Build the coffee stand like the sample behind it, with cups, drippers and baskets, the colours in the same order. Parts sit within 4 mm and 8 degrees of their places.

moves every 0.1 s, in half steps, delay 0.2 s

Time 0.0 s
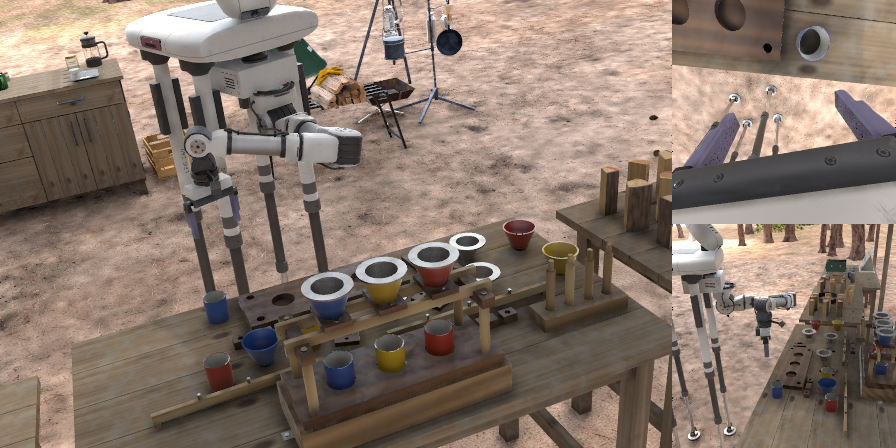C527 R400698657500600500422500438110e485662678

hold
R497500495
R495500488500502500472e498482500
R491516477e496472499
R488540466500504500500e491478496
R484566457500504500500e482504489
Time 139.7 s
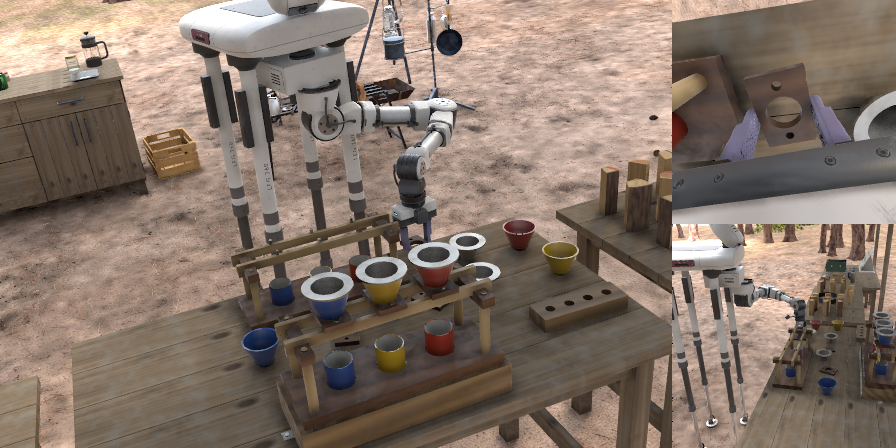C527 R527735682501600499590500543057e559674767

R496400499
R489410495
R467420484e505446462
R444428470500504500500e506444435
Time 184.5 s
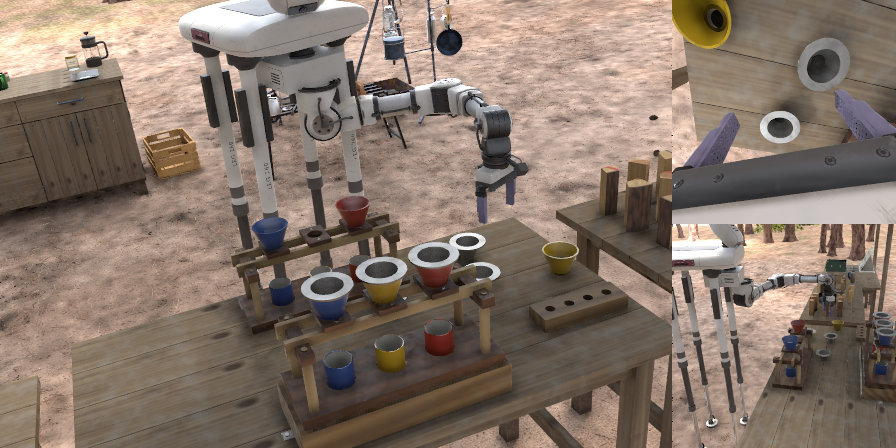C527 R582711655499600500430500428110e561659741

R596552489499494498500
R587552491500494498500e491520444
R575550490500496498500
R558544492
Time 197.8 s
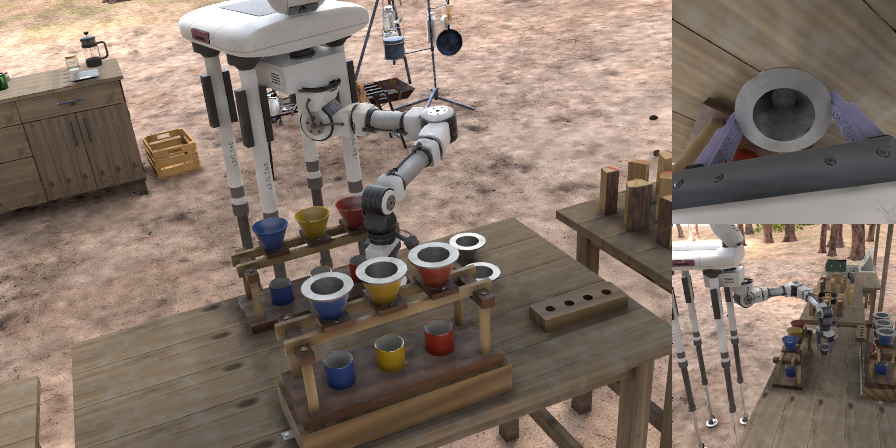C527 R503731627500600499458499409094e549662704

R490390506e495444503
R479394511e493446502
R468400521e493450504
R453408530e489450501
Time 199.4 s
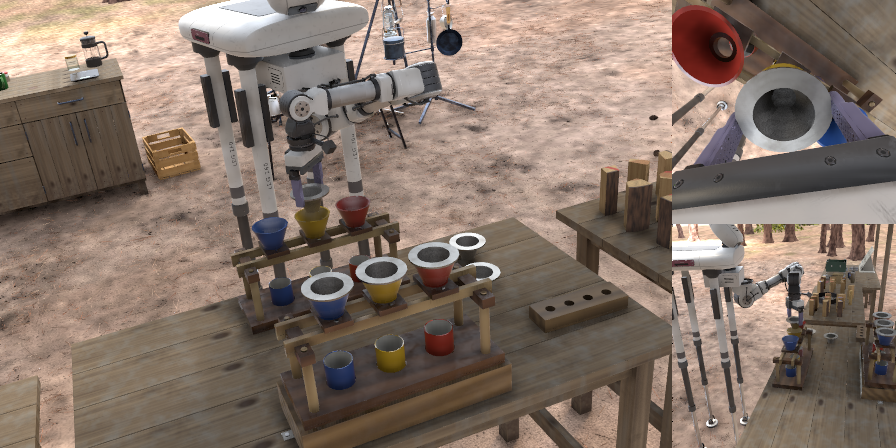C527 R461685654500600499458499409094e540635698

R500526500
R500514500
hold
hold
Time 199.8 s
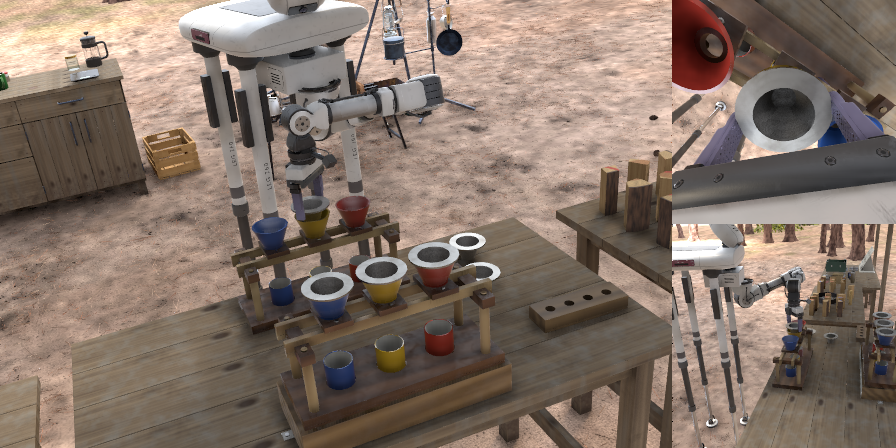C527 R461692654500600499458499409094e540639697

R500498500
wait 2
R500502500
R500508500
R502510500
R502510500
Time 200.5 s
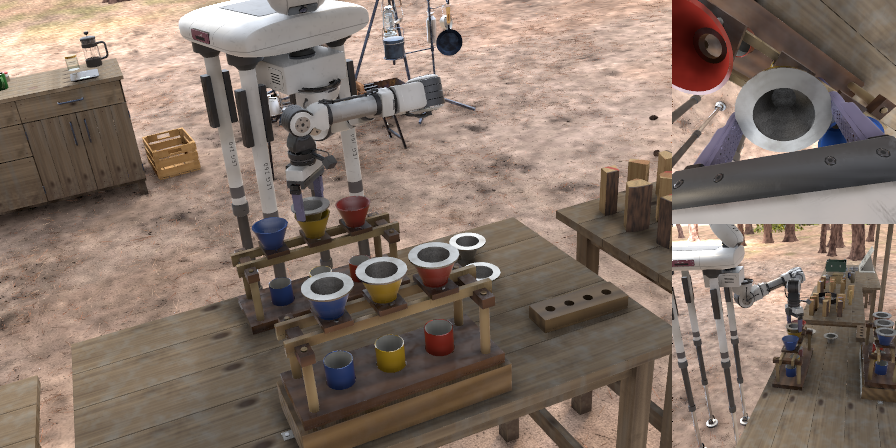C527 R461692654500600499458499409094e541640697

R500510500
R500510502
R500510500
R500510500
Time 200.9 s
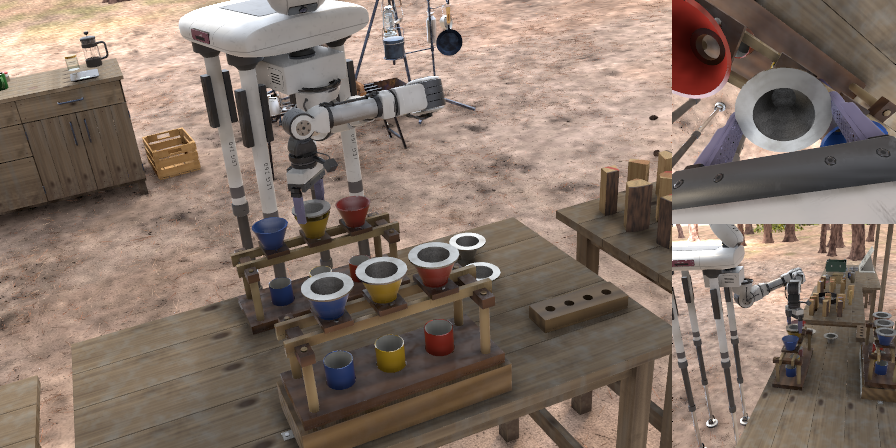C527 R461694654500600499458499409094e541641696

R500510500
R500510500
R500508500
hold
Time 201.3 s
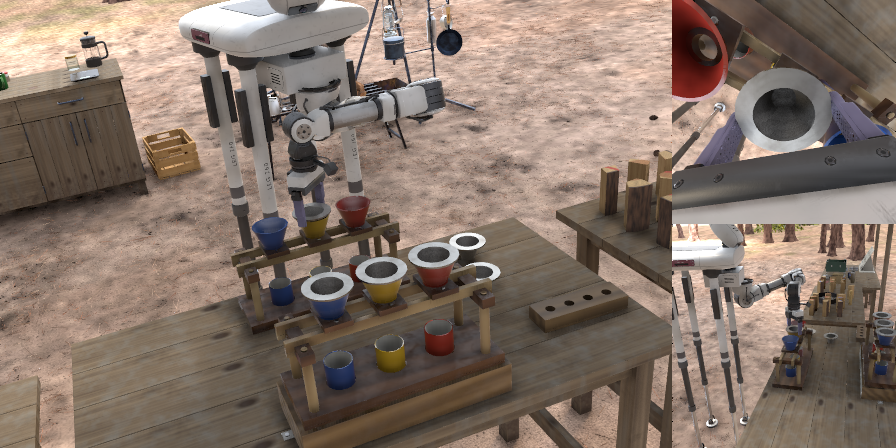C527 R461697654500600499457499410094e541642696

hold
R500500500500500500516
hold
hold
hold
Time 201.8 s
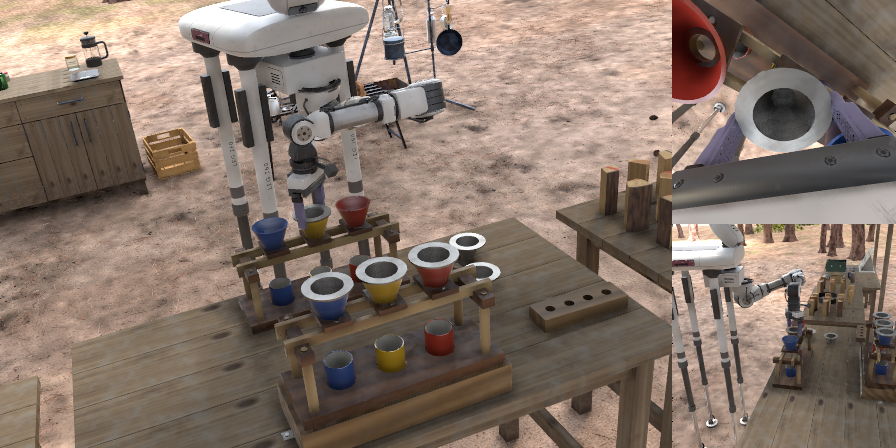C527 R461697654500600499457499409095e541642696

R500498500
R500488500
R502474500
R510462502
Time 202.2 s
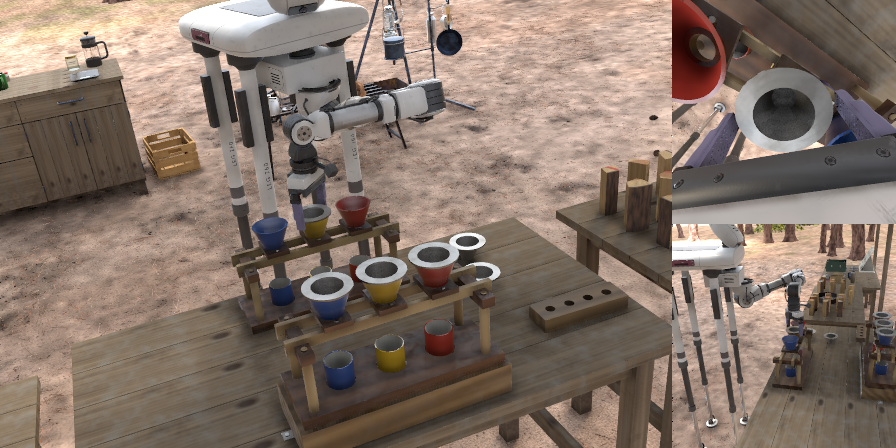C527 R461697654500600499457499409110e541642696

R523456506
R552462515e527488548
R579472524e544498573
R598484530e552514589
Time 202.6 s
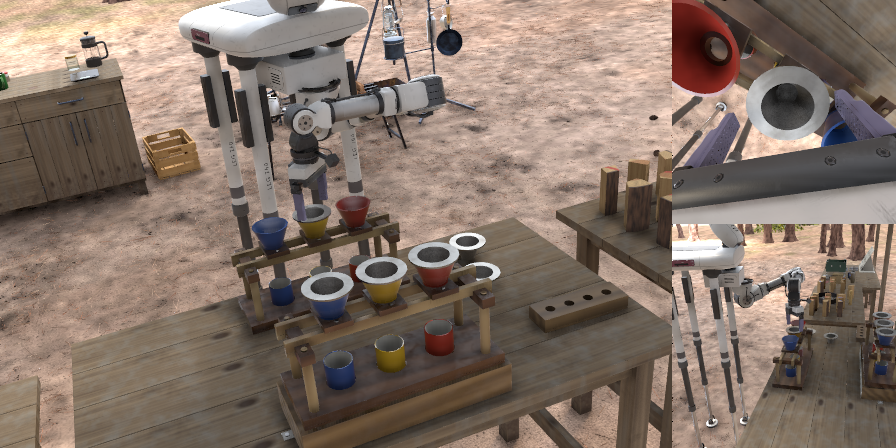C527 R465689655500600499457499410110e544639702

R606494530e551524595
R608502531e546530598
R610508531e537528600
R607514533e524502609
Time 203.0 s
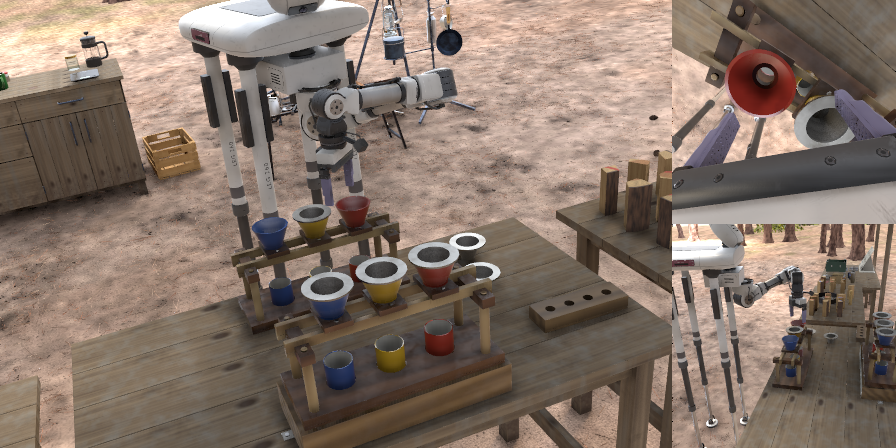C527 R486686661500600499457499410110e555644722

R607518533e515498605
R605524532e513518596
R606528530
R604534530502500500500
